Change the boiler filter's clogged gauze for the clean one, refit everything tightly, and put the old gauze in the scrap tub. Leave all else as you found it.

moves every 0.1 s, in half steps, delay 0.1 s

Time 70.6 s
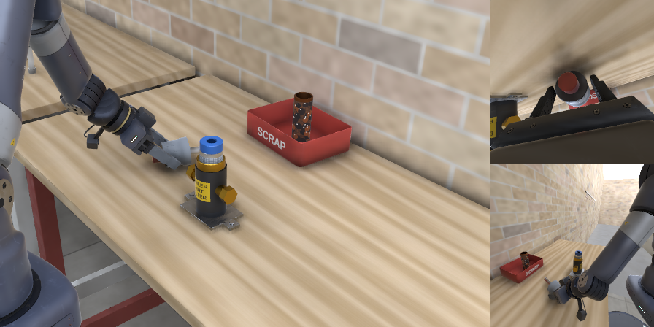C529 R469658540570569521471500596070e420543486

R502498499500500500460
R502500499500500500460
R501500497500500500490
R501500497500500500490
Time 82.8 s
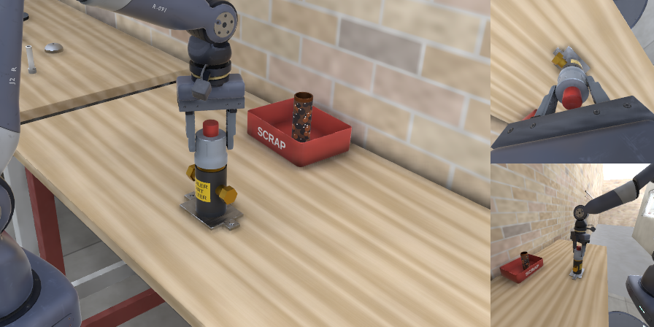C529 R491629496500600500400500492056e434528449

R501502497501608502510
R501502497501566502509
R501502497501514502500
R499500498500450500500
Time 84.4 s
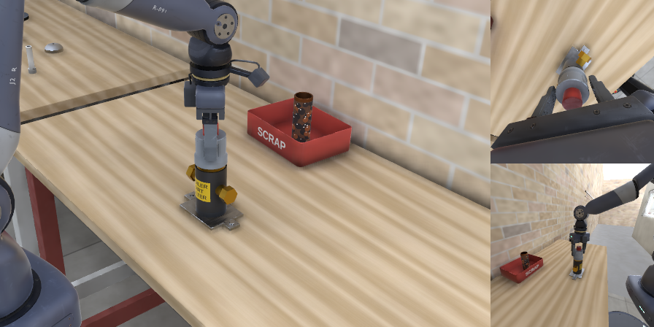C529 R491630495500600500516500401065e434528449

R499500498500380500500
R499498498500380500500
R500498500501378497500
R500500500501380497500
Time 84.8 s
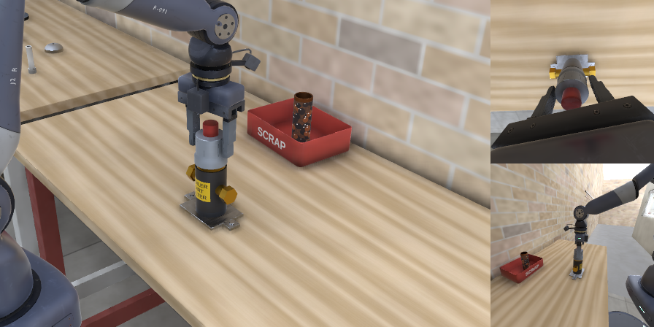C529 R491630495499600500587500451065e434528449

R499500498499380498500
R501498497499380498500
R499498498500380500500
R500500500500380500500
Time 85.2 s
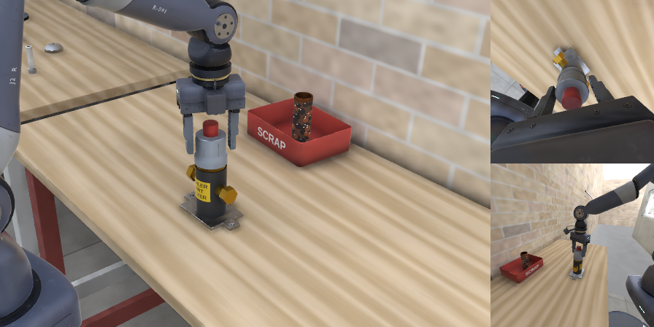C529 R491630495500600500592500538065e434528449

R500500500501382497500
R499500498501378497500
R499498498500380500500
R502498499500380500500
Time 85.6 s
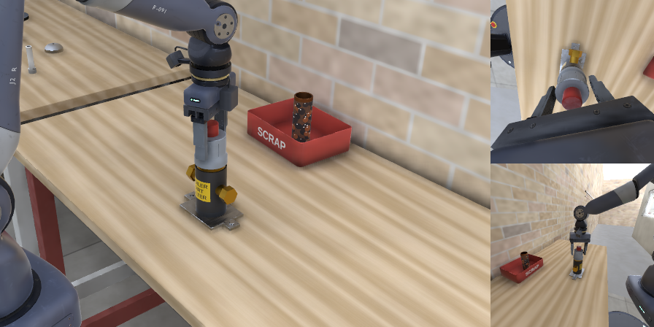C529 R491630495500600500528500596065e434528449

R502500499501390497500
R499500498501434497500
R499498498500478500500
hold
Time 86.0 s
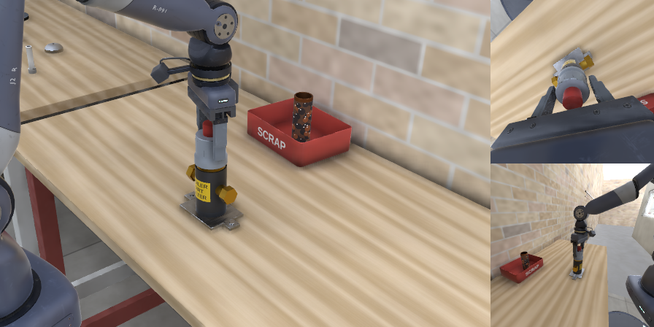C529 R491630495500600500456500590065e434528449

R499500498
R499500498500500500460
R499500498500500500460
R500500500500510500460
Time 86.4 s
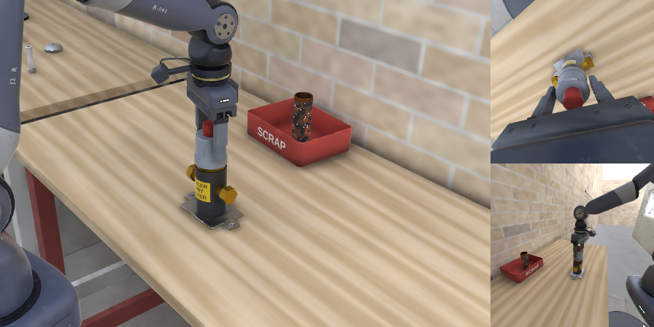C529 R491630495500600500455500589062e434528449

R501500497500554500460
R499500498500598500490
R499500498501616502490
R499500498501620502490
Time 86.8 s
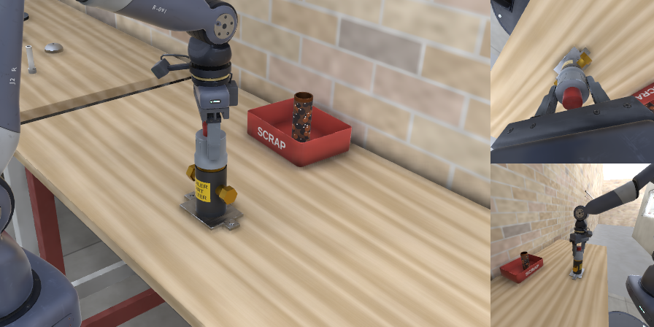C529 R491630495500600500491500600056e434528449

R499500498499620503500
R500500500501620502500
R500500500501620502500
R500500500499620503500
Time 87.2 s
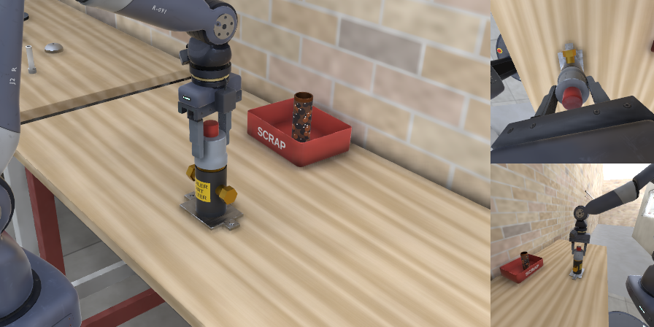C529 R491630495500600500572500569056e434528449

R500500500499622503500
R502500499501622502500
R502500499502620504500
R502500499502620504500
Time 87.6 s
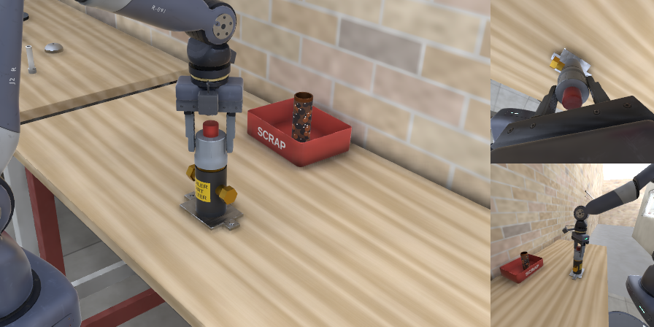C529 R491630495501600500599499486056e434528449

R502500499502622504500
R502500499502622504500
R502500499502620504500
R502500499501620502500
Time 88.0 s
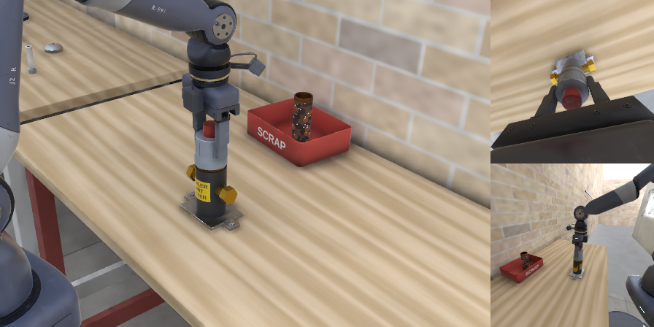C529 R491630495501600500551499414056e434528449

R502500499501620502500
R502500499503620501500
R502500499503620501500
R502500499503620501500
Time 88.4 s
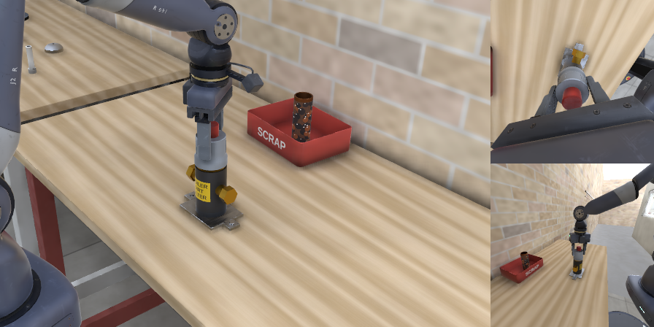C529 R491630495500600499464499407056e434528449

R502500499500620500500
R501500497500620500500
R501500497500620500500
R501500497501620502500
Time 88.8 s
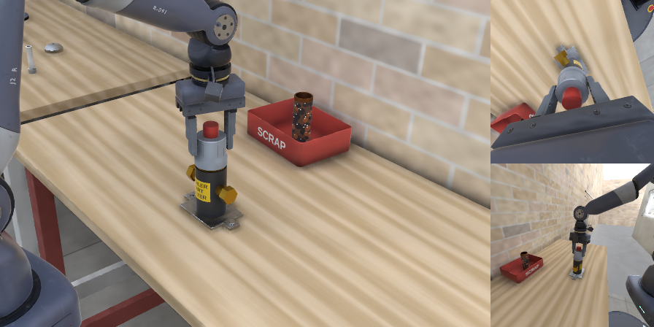C529 R491630495500600500405500470056e434528449

R501500497501620502500
R501500497499610503510
R501500497499566503509
R500500500501512502500
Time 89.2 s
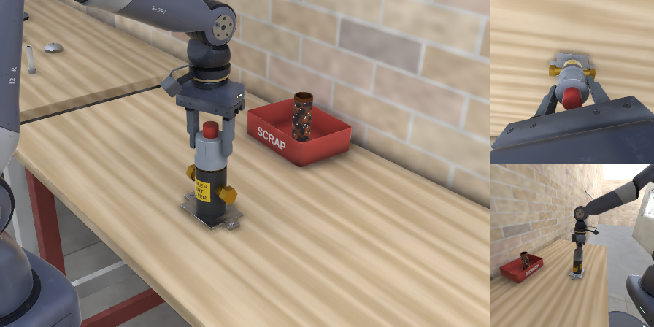C529 R491630495501600500416501554060e434528449

R500500500500450500500
R499500498499402498500
R499498498499382498500
R499498498500380500500
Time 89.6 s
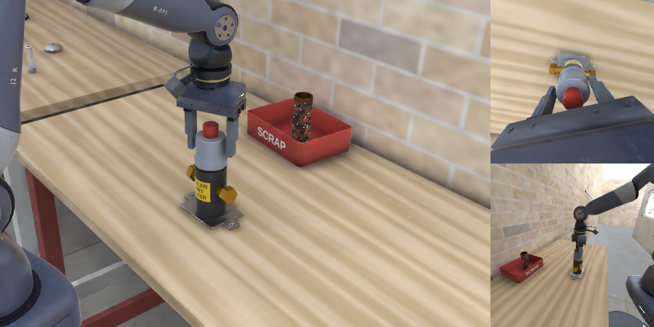C529 R491630495500600500404500528065e434528449

R500500500500380500500
R500500500502382499500
R499498498502380499500
R499498498499378498500
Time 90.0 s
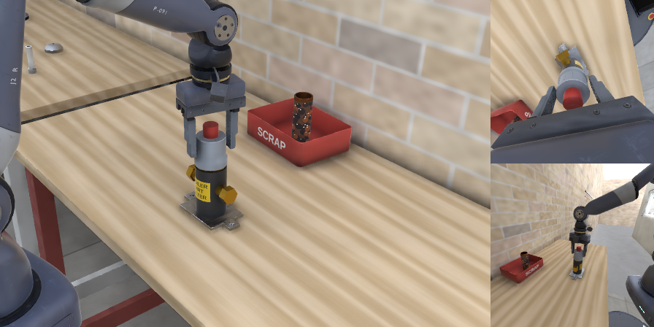C529 R491630495500600500418500443065e434528449

R499500498499378498500
R500500500499380498500
R499500498500380500500
R499498498500378500500
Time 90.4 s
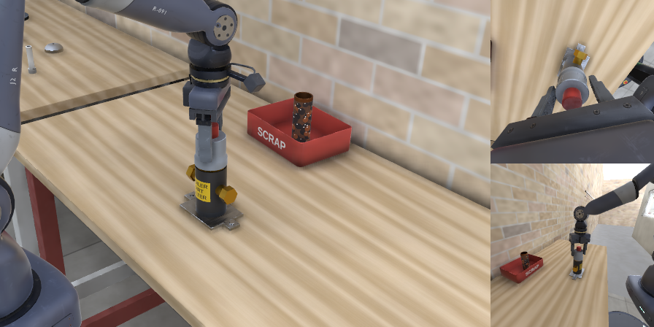C529 R491630495500600500493500400065e434528449

R502498499502378499500
R502500499501378497500
R499500498499380498500
R497498499499380498500
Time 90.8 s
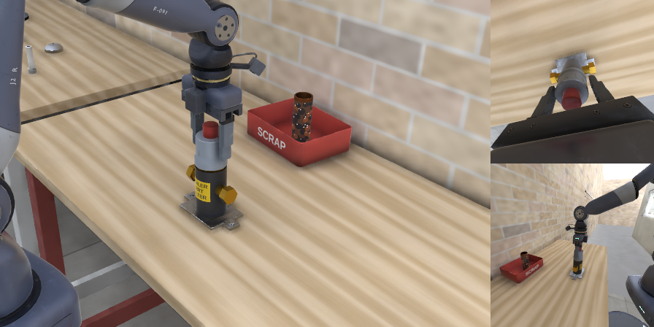C529 R491630495500600501566501425065e434528449

R500498500499382498500
R499500498500382500500
R499500498500378500500
R501500497501380497500
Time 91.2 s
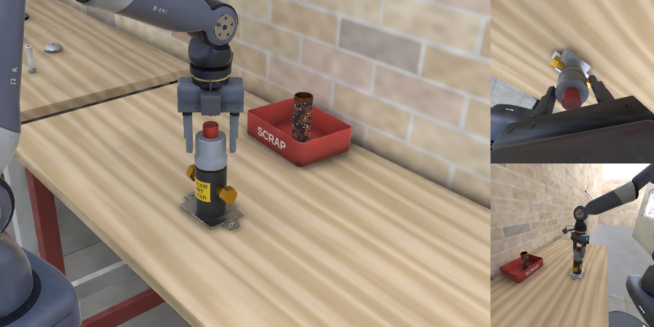C529 R491630495500600500599500516065e434528449

R502498499501378497500
R499498498500380500500
R499500498500382500500
R499500498501380497500
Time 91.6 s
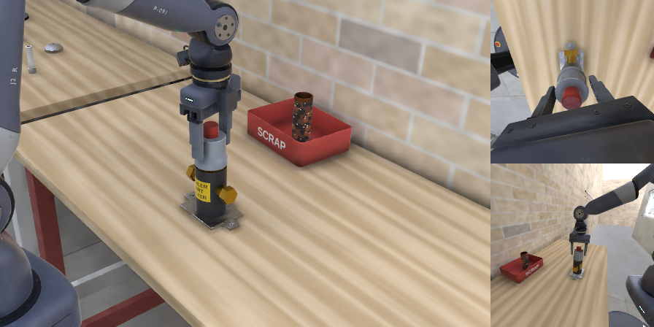C529 R491630495500600500548500587065e434528449

R500500500501378497500
R500498500499390498500
R500500500500436500500
R499500498500478500500
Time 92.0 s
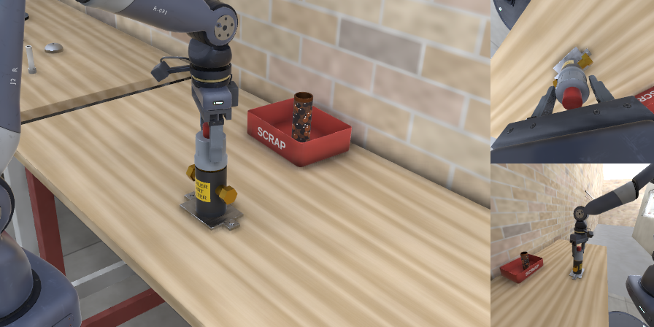C529 R491630495500600500464500593065e434528449

hold
hold
R500498500500500500460
R500498500500506500460
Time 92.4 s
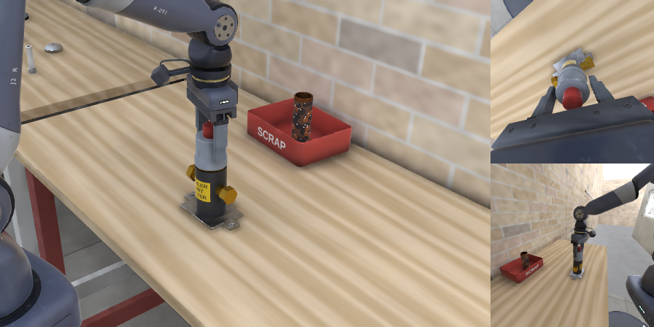C529 R491630495500600499455501589065e434528449

R499500498501548502460
R499500498501594502460
R499500498501616502490
R499500498501620502490
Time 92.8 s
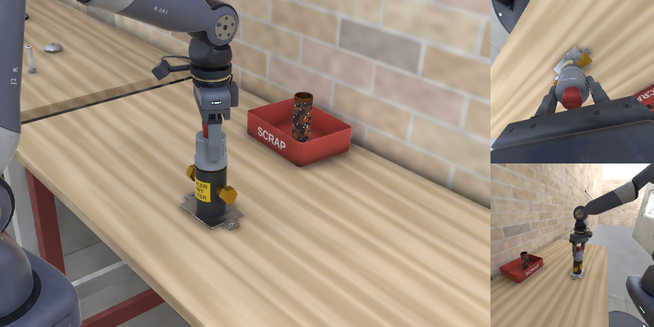C529 R491630495500600500489500599056e434528449

R499500498501620502490
R499500498501622502500
R500500500501622502500
R500500500501622502500
